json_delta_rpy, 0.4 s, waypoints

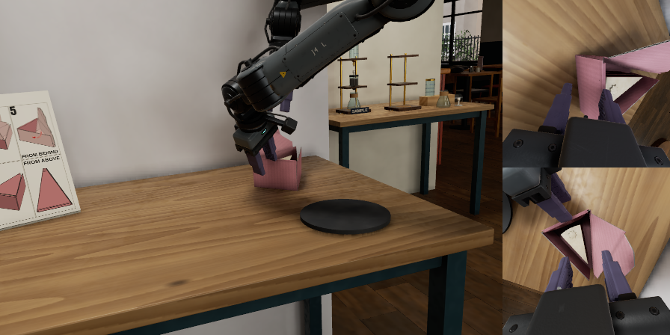R 644 -95 189, 7 24 -97, 95 -31 -1, 43. L 639 10 72, 5 -55 -83, -31 -80 51, 40. Base. Camera 255 907 306, 41 -88 -24, -91 -41 -6

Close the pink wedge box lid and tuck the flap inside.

{"right": {"position": {"x": -20.8, "y": 27.5, "z": -97.9}, "rotation": {"roll": -13.9, "pitch": 3.8, "yaw": 12.3}}, "left": {"position": {"x": -1.1, "y": -0.1, "z": -2.0}, "rotation": {"roll": 0.2, "pitch": -0.1, "yaw": 0.1}}, "base": {"forward": 0.1, "left": -0.1, "turn_left": 0.0}}
